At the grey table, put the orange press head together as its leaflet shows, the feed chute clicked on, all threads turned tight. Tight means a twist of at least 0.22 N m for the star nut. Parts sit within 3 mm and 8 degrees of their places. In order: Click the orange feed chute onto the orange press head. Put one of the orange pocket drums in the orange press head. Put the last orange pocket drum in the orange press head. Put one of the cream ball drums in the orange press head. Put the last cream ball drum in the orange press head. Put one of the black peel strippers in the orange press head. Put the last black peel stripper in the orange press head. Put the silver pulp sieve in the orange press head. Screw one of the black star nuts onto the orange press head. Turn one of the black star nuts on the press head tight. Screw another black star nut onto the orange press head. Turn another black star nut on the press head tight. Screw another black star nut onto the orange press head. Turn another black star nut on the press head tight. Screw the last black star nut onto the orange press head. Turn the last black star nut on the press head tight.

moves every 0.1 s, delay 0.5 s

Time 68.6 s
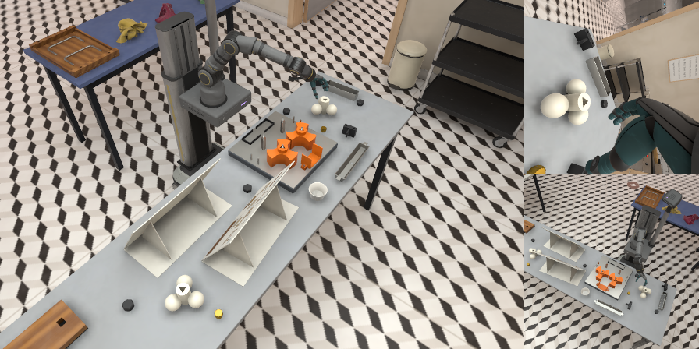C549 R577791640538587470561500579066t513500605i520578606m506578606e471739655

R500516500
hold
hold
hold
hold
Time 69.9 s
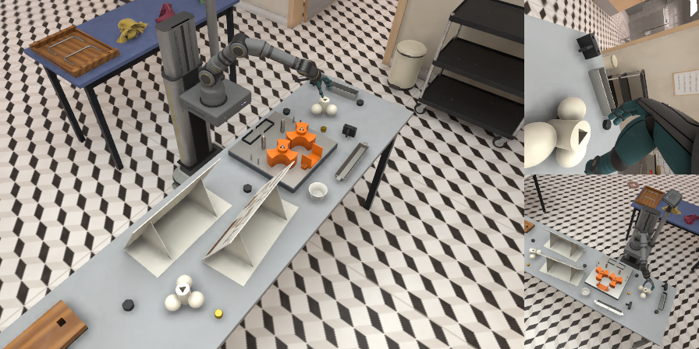C549 R584803653541587473555500584066t513500605i520578606m506578606e477742657

R500529500
R499528499
R499525499
R499520499
R500513500
hold
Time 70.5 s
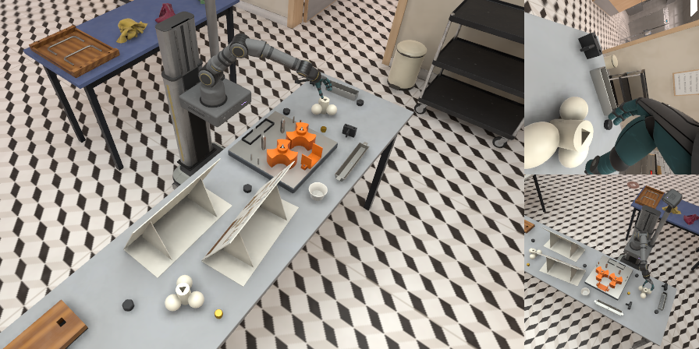C549 R584807653541587473555500584066t513500605i520578606m506578606e479744656

hold
Rt500503500i500498500m500498500
Rt500508500i500492500m500492500
Rt500512500i500489500m500488500
Rt500512500i500489500m500488500
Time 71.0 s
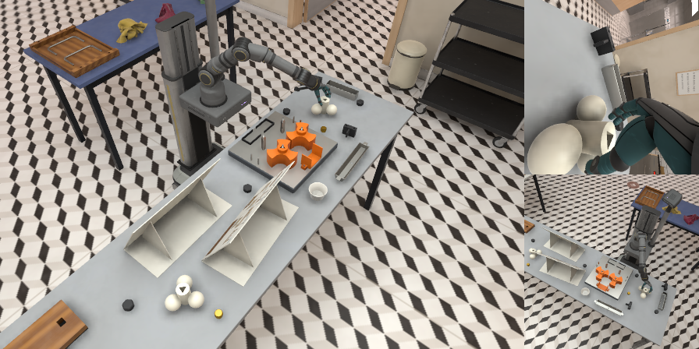C549 R584817653541587473555500584066t513500605i520578606m506578606e480746654

Rt500511500i500489500m500488500
Rt500498500i500488500m500489500
Rt500507499i500497499m499496498
R499500499t501519497i499496499m499495497
Rt502530493i499495498m499494496
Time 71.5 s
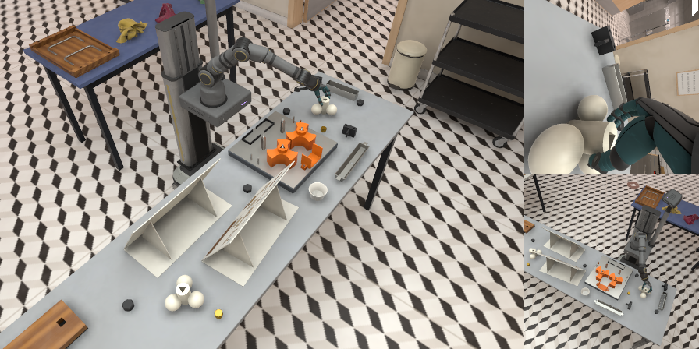C549 R584817653541587473555500584045t513510605i520568606m506568606e480746654

Rt502526494i499492498m500491497
Rt502525494i499487498m500486497
Ri499485497m500485496
hold
Rt501517497i499490499m500489498
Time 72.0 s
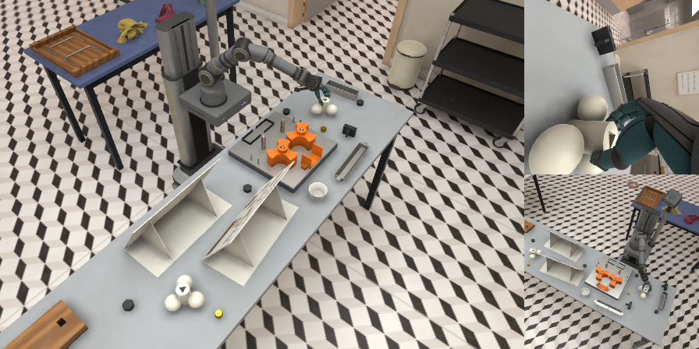C549 R584817653541587473555500584039t513514604i520566605m505565605e480746654

R499497499i499491499
R498486498
R496474495m500490497
R486464487t501520496m500490497
R474461476499501500500t501519496
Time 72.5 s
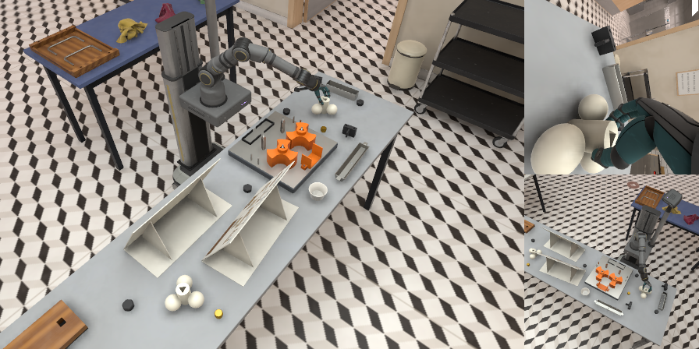C549 R584817653541587473555500584039t513513604i520565605m505565606e480746654

R465461468500502500500t501521495i499490498
R461463465t501523495i499489498m499488496
R460465464500502501500t502526494i498488498m499487496
R460466464
R460466464500502501500
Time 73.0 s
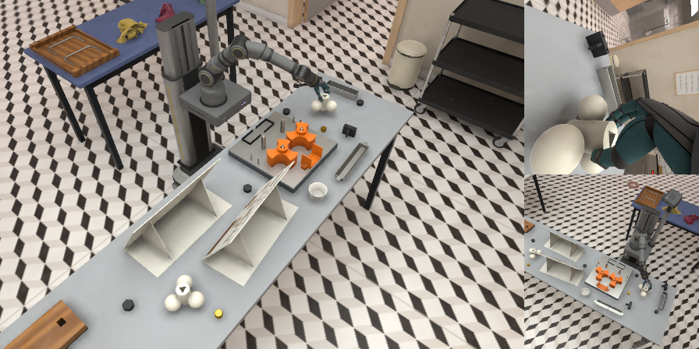C549 R580807649541587473555500584039t513513605i520564605m506564606e475741654

R460466463
R461466463500502500500
R461466463
R460466464500502500500
R460465463
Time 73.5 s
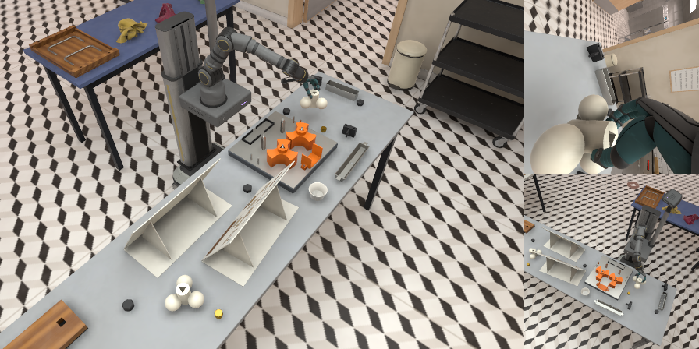C549 R561790632540587471558500582039t514513605i520564605m505564606e461733655

R460465464500502500500
R460467463
R460475463500502501500
R462487464
R472510473t500525494
